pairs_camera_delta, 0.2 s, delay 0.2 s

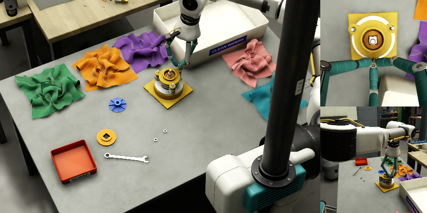R 65 -138 1766, -12 62 78, -19 -78 59, 7, tips 0 -10 199, 8 5 199, -8 5 199. Base. Camera 1468, 6 -57 -82

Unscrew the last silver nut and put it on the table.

position x=-8 y=+3 z=-33 rotation rx=-0.9 ry=+7.5 rz=+9.1 grip=-7 thumb thumb_x=+0 thumb_y=+5 thumb_z=-2 index index_x=-9 index_y=-6 index_z=-3 middle middle_x=+8 middle_y=-4 middle_z=-3 | base forward=+0 left=+0 turn_left=+0.0
